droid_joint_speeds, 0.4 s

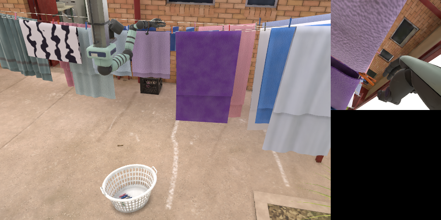R joints 9 84 72 63 -47 -143, 644 -347 1523, 10 -99 -3, 99 10 2, 38, tips 15 20 125, 23 74 125, 5 74 125, -11 40 66, -27 38 59. Torso joints 260. Base. Camera -1747 -870 2068, 84 18 -52, 21 -98 1

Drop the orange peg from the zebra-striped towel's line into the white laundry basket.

[0.03, -0.01, -0.03, -0.09, 0.01, 0.12, 0.60, 0.000, 0.000, 0.000, 0.000, 0.000, 0.000, 0.000, 0.000, 0.000, 0.000, 0.000, 0.000, 0.000, 0.000, 0.000, 0.000, 0.000, 0.000, 0.000]
